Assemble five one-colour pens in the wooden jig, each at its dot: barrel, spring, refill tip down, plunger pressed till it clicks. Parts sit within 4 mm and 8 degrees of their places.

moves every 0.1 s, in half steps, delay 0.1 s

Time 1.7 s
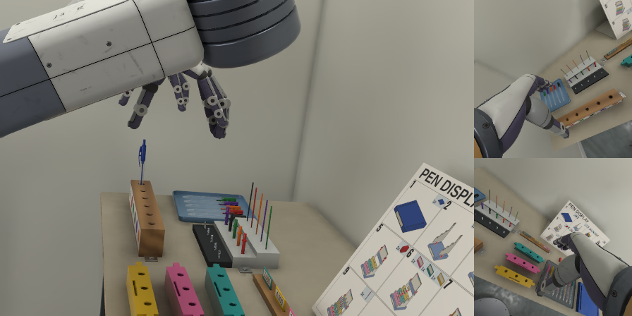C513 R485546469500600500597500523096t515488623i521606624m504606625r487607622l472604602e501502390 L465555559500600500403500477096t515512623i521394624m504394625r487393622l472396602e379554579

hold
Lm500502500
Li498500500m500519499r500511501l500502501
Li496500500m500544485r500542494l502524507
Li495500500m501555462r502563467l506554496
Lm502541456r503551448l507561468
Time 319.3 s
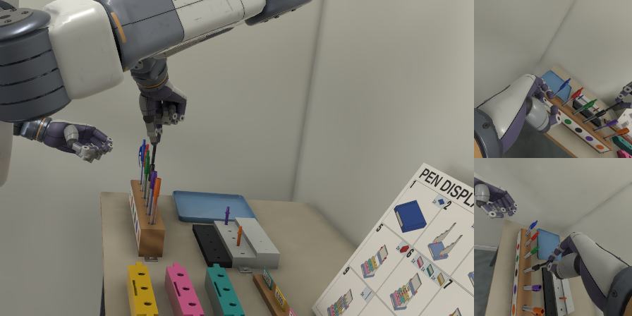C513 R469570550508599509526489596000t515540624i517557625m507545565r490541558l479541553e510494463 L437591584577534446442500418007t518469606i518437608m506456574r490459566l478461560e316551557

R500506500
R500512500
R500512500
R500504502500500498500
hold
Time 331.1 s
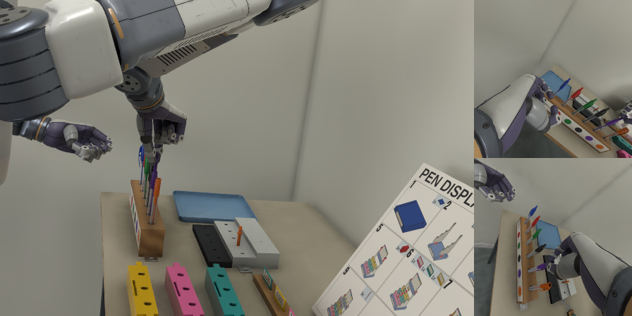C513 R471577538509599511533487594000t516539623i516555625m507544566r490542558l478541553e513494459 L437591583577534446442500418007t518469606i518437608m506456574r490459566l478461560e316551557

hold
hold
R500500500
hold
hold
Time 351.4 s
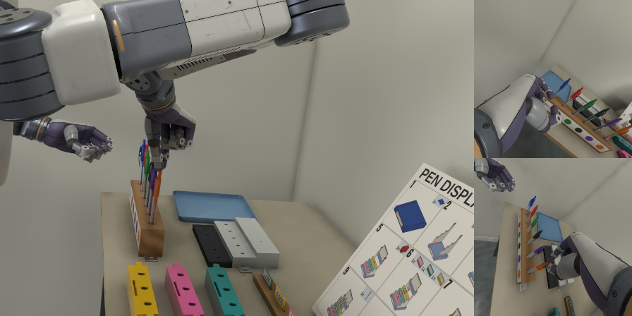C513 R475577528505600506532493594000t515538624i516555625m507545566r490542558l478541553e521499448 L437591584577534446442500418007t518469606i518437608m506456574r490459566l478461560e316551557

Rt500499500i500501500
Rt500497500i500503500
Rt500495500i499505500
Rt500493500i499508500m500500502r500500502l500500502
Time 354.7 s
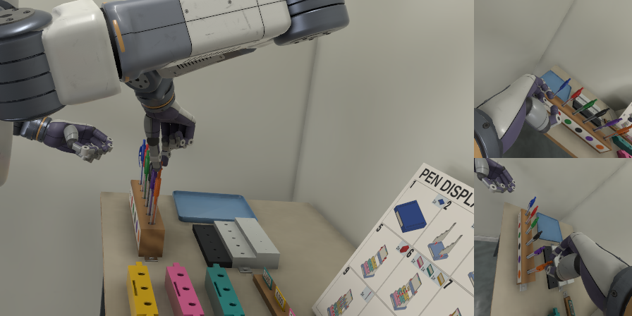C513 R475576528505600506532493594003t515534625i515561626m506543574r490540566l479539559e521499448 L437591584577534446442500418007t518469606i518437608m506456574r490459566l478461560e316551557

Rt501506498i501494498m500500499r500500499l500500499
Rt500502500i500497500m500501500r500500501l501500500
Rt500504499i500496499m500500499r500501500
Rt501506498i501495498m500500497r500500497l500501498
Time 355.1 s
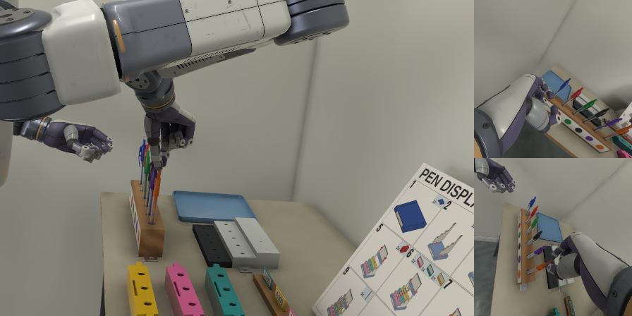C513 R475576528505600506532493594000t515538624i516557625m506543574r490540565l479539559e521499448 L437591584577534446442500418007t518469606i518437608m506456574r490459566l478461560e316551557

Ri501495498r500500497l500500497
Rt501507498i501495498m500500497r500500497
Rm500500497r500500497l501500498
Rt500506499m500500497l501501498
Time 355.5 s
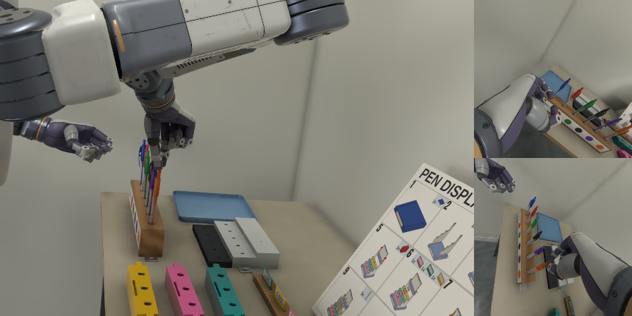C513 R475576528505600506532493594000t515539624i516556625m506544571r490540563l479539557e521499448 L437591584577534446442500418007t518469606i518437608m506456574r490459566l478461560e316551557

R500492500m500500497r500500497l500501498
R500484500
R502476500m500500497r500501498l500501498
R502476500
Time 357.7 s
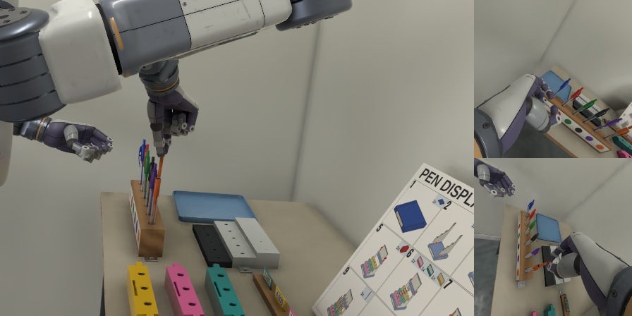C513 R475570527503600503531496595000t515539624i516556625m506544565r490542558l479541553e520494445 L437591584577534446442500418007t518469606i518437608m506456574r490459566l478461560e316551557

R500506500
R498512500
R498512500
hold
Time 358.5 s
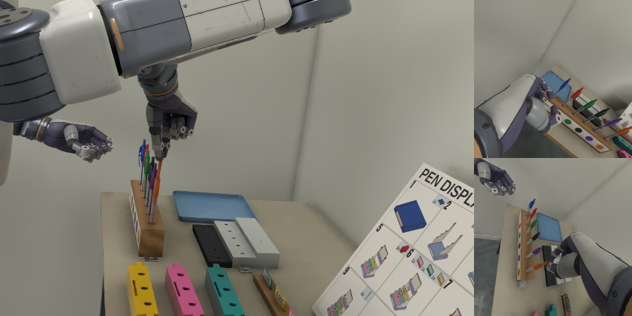C513 R475572527503600503531496595000t516539624i516556625m506544565r490542558l479541553e521496446 L437591584577534446442500418007t518469606i518437608m506456574r490459566l478461560e316551557

R502530500
R500524500
R500520500
R498518500
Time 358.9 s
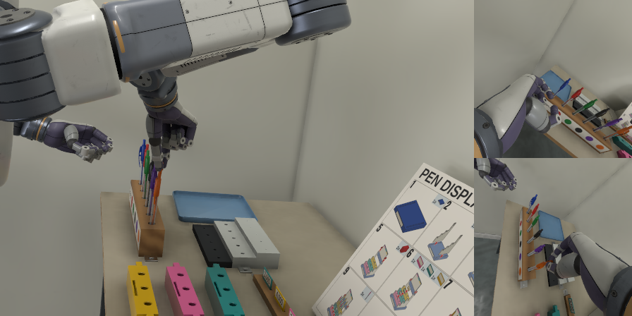C513 R476577527503600503531496595000t516539624i516556625m506544565r490542558l479541553e521499447 L437591584577534446442500418007t518469606i518437608m506456574r490459566l478461560e316551557

Rt499505498i500495499
R500510500
Rt499503499i500497500m500500501r500500501
Rt500501500l500500501
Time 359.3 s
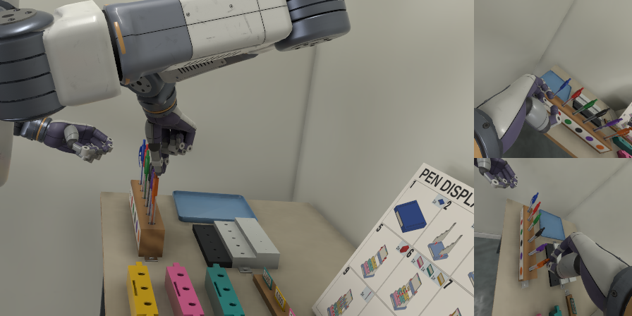C513 R475579527503600503531496595000t515542623i516554625m506544565r490542558l479541553e522501448 L437591584577534445442500418007t518469606i518437608m506456574r490459566l478461560e316551557

Rt500496501i500502501m500500505r500499504l500499503
hold
Rm500500503
Rm500500502r500500502l500500502
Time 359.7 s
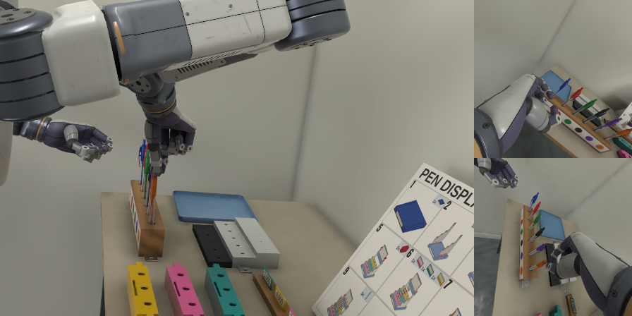C513 R475579527503600503531496595000t515538624i516556626m506544570r490541562l478540556e522501448 L437591584577534446442500418007t518469606i518437608m506456574r490459566l478461560e316551557

Rm500500502r500500502
Rt500491500i499508500m500500502l500500502
Rm500500503r500500502l500500502
Rt500493500
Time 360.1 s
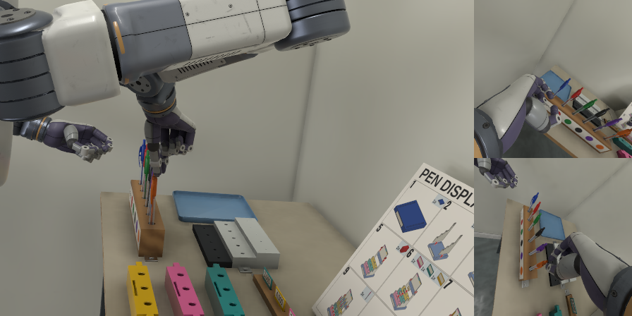C513 R475579527503600503531496595003t515534624i516560626m506544572r490541564l478540558e522501448 L437591584577534446442500418007t518469606i518437608m506456574r490459566l478461560e316551557

Rr500500502
Rr500499501l501499501
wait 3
R500488500
R500476500
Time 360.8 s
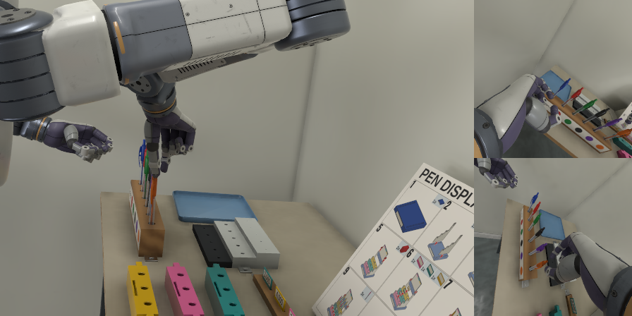C513 R475579527503600503531496595009t515529624i516564626m506544574r490540566l479539560e522501448 L437591584577534446442500418007t518469606i518437608m506456574r490459566l478461560e316551557

R500470500
R500474500
R500484500
hold
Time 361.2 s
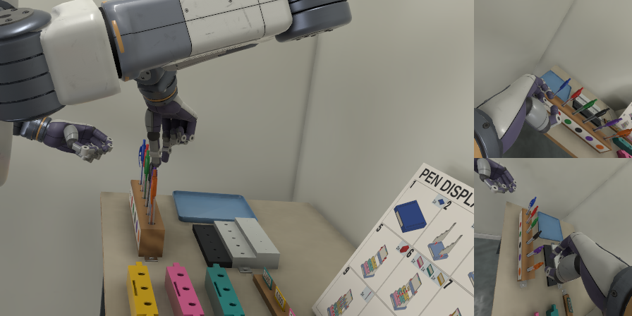C513 R475574527503600503531496595009t515529624i516564626m506544574r490540566l479539560e521498446 L437591584577534446442500418007t518469606i518437608m506456574r490459566l478461560e316551557

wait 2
Rt504502500i499505500m500500501
Rt527513498i499521501m499502517r500499504l500500501
Rt546531485i502552492m497527545r498509534l500500514
Rt545548469i507566477m495578544r493550554l492521540
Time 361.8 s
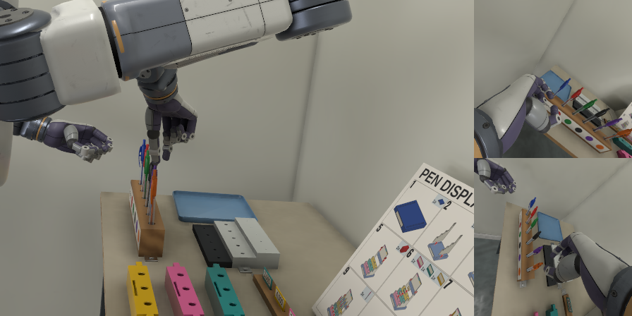C513 R475573527503600503531496595010t523532625i515571626m506543578r490540567l479539560e521498446 L437591584577534446442500418007t518469606i518437608m506456574r490459566l478461560e316551557

Rt521556458i509554473m496605508r493595533l482563537
Rt496546463i509529479m501580483r494595496l481578512
Rt490526478i506510490m503536479l487561486
Rt493508494i502499501m502507494l496526484
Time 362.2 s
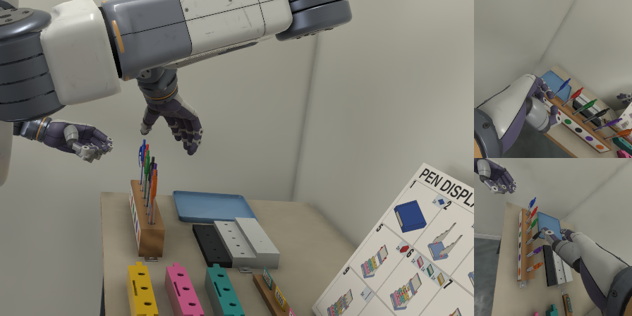C513 R475573527503600503531496595034t567592582i523639601m502644611r483625614l463594603e521498446 L437591584577534446442500418007t518469606i518437608m506456574r490459566l478461560e316551557

Rt499493506i494478519m500479514r500495504l499506495
Rt494478513i491444529m500432520r502451521l503481512
Rt482465512i492420522m501402487r506409502l511439511
Rt470457501i498430507m502420458r507411462l517423481
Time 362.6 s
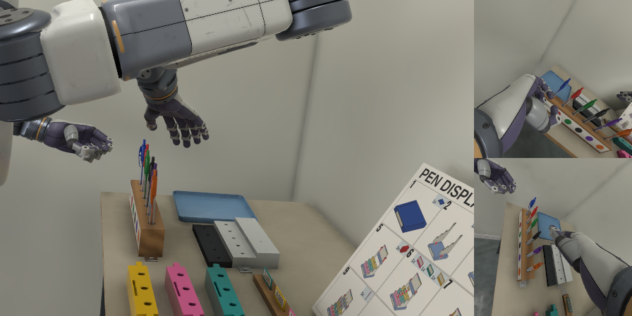C513 R475573527503600503531496595021t559597580i522629611m504638615r482638604l459619588e521498446 L437591584577534446442500418007t518469606i518437608m506456574r490459566l478461560e316551557

Rt470464496i501460497m501462456r505448451l514444460
Rt480476493i501486497l509479463
Rt492490497i500495499m501498493l503498484
Rt497498497i500497499m501499495r500500494l501500495
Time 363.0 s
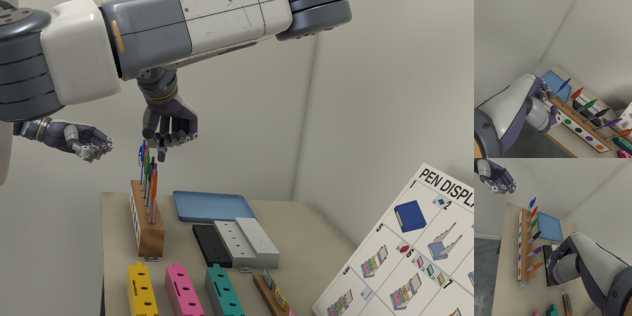C513 R475573527503600503531496595000t526548585i517551625m506544580r490540572l477539565e521498446 L437591584577534446442500418007t518469606i518437608m506456574r490459566l478461560e316551557

R500500500502498500500t498499497r500501495
R498500498506494501500
R497500495512488502500
R497500493518482503500
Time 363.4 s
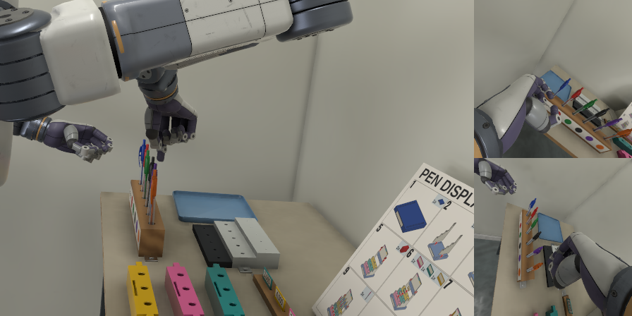C513 R475573527503600505530495595000t522545581i517548624m507543575r490540566l478539560e522498445 L437591584577534446442500418007t518469606i518437608m506456574r490459566l478461560e316551557

R499502494522478504500
R499502494522476504500
R497502493521474506500e523532449
R497502495521476506500
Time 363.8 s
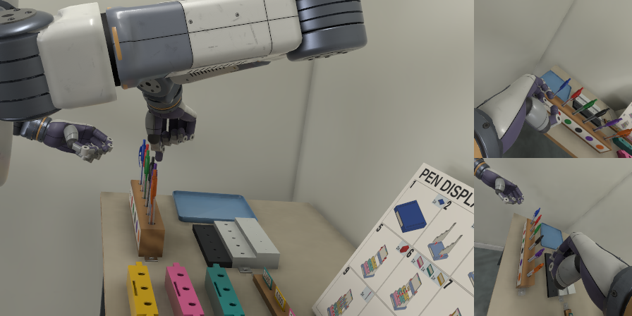C513 R475573527500599516518484597000t521545580i517548624m507543575r490540566l478539560e526504437 L437591584577534446442500418007t518469606i518437608m506456574r490459566l478461560e316551557

R499510496517480505500
R500518498512488504500
R500520498
hold
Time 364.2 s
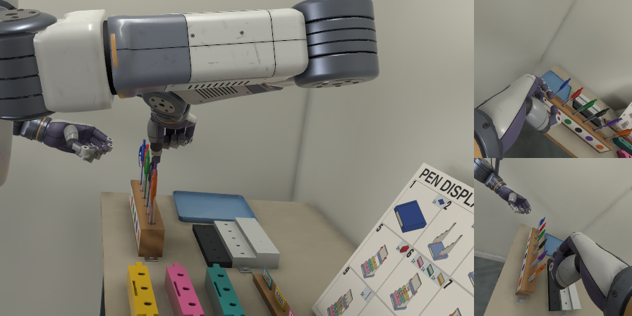C513 R474575526493595529504471596000t521545580i517548624m507543575r490540566l478539560e530511429 L437591584577534446442500418007t518469606i518437608m506456574r490459566l478461560e316551557

R500504502
hold
R500500500
hold
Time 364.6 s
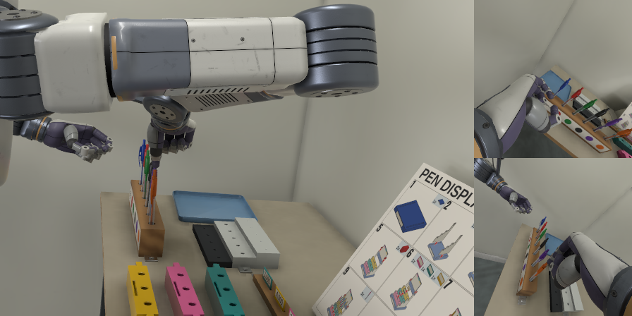C513 R474576526493595530503471596000t521545580i517548624m507543575r490540566l478539560e530513429 L437591584577534446442500418007t518469606i518437608m506456574r490459566l478461560e316551557

hold
R500502500
R500504500
R500508500
R502510500
R502512500
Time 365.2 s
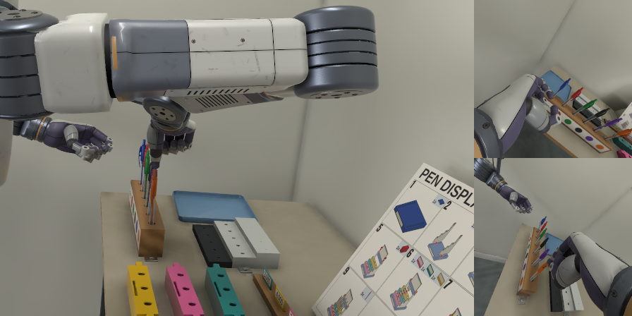C513 R474577526493595530503471596000t521545580i517548624m507543575r490540566l478539560e530513429 L437591584577534446442500418007t518469606i518437608m506456574r490459566l478461560e316551557

R500514500
R500518500
R502524498
R502528498498500502500i500499500
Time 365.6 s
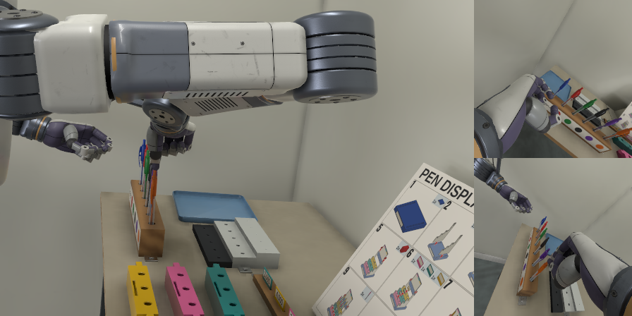C513 R474578526493595531503470595000t521545580i517549625m507543575r490540566l478539560e530515429 L437591583577534446442500418007t518469606i518437608m506456574r490459566l478461560e316551557

R502502502500500500500i500499500
R502500500498500500500i500497499
Ri501496499
R500502500i500498499
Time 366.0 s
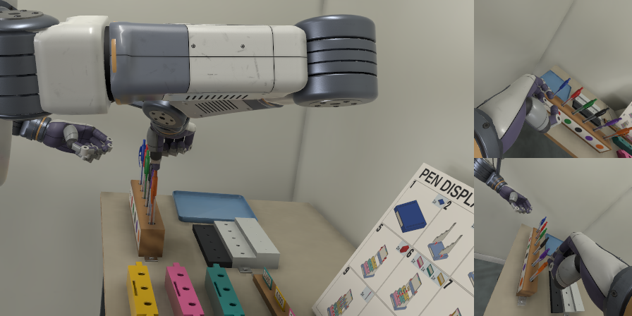C513 R474578526493595531503469595000t521545580i517549625m507543575r490540566l478539560e530516429 L437591583577534446442500418007t518469606i518437608m506456574r490459566l478461560e316551557

hold
hold
R504500499498500502500
R506500499
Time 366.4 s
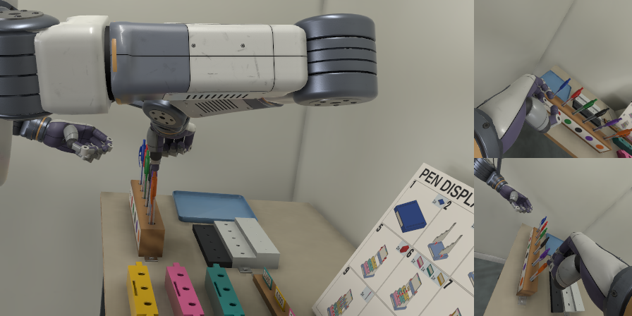C513 R474578526493595531503470595000t521544580i518546624m507543575r490540566l478539560e530515429 L437591583577534446442500418007t518469606i518437608m506456574r490459566l478461560e316551557

R506498501
R502498500
R500492500
R498486500
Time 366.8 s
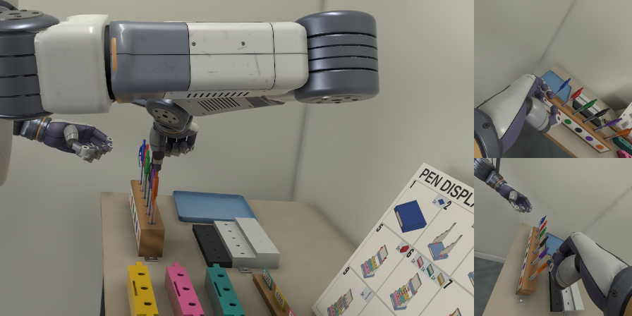C513 R475578526492595530503471595000t521544580i518545624m507543575r490540566l478539560e530514428 L437591584577534446442500418007t518469606i518437608m506456574r490459566l478461560e316551557

R500484500
R500488500
hold
hold
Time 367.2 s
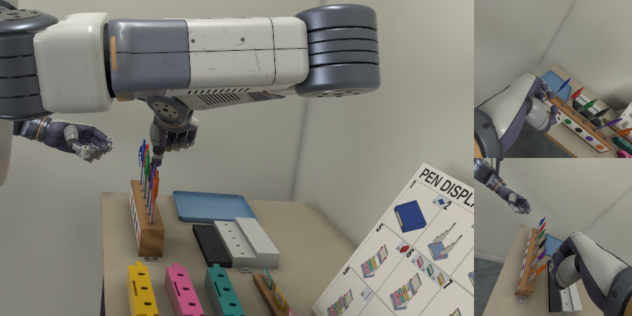C513 R475575526492595530503470595000t521544580i518545624m507543575r490540566l478539560e530512428 L437591584577534446442500418007t518469606i518437608m506456574r490459566l478461560e316551557

hold
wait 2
R498498514
R493498529
R491498545
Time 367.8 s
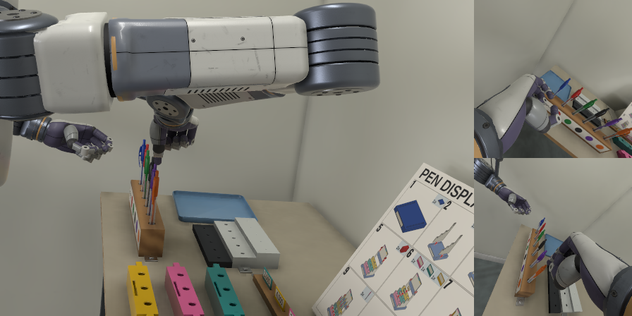C513 R474575528492595530503470595000t521544580i518545624m507543575r490540566l478539560e530512429 L437591583577534446442500418007t518469606i518437608m506456574r490459566l478461560e316551557

R489500553e487492553
R491506543
R496512526
R498512510
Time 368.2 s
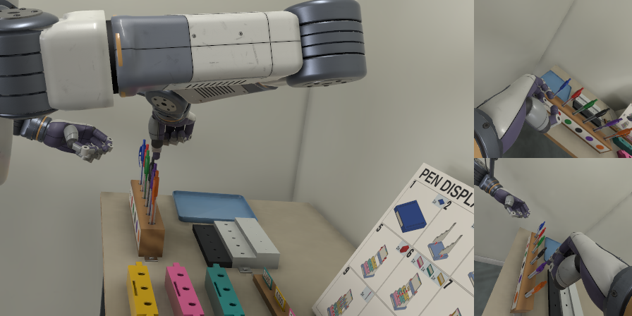C513 R472576537492595529503471596000t521544580i518545624m507543575r490540566l478539560e528511438 L437591584577534446442500418007t518469606i518437608m506456574r490459566l478461560e316551557

hold
hold
hold
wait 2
R500504498
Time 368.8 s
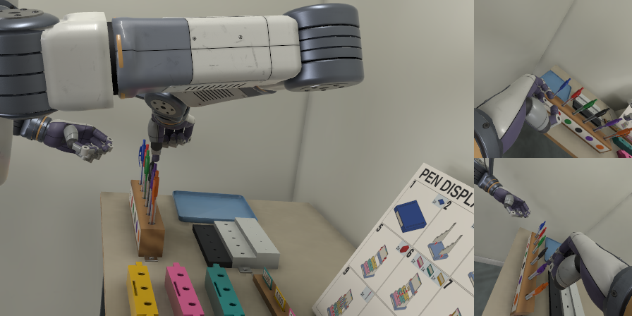C513 R472576537492595530503470595000t521544580i518545624m507543575r490540566l478539560e528513439 L437591584577534446442500418007t518469606i518437608m506456574r490459566l478461560e316551557

R500508498
R500510500
R500512500
R500512500
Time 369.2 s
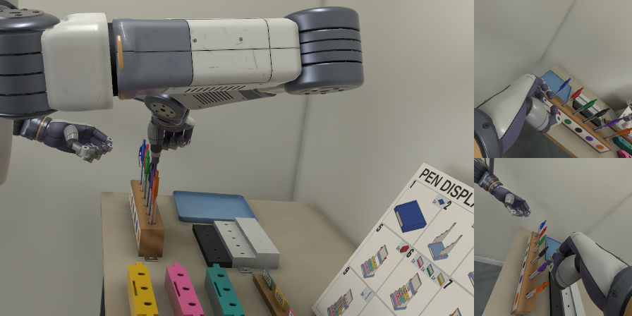C513 R472577537492595530503471596000t521544580i518545624m507543575r490540566l478539560e528514439 L437591584577534446442500418007t518469606i518437608m506456574r490459566l478461560e316551557

R500516500i500502501
R502522500
R502526500i500502501
R502530500i499501500
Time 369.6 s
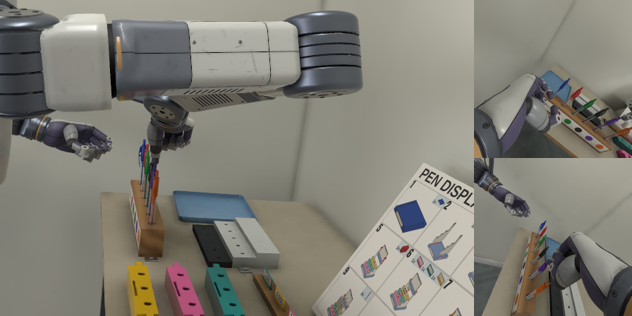C513 R472578537492595531503469595000t521544580i518547624m507543575r490540566l478539560e528515439 L437591583577534446442500418007t518469606i518437608m506456574r490459566l478461560e316551557

R502502500498500500500
Ri499500500
Ri500501500
hold
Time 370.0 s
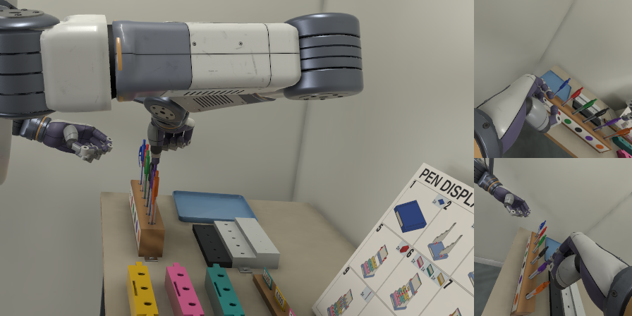C513 R473578537492595531503469595000t521544580i517547624m507543575r490540566l478539560e528515439 L437591584577534446442500418007t518469606i518437608m506456574r490459566l478461560e316551557

R498502498498500500500
hold
Ri500499500
R497502506498500500500
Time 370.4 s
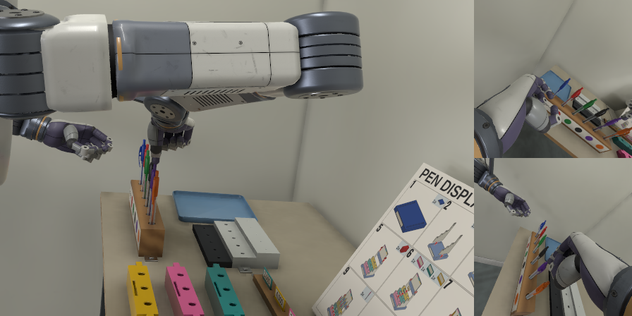C513 R472578537492595530503470595000t521544580i517548624m507543575r490540566l478539560e528515439 L437591583577534446442500418007t518469606i518437608m506456574r490459566l478461560e316551557

R495502507i500498500
R497500506
R500498502i500499500
R500490500i500501500
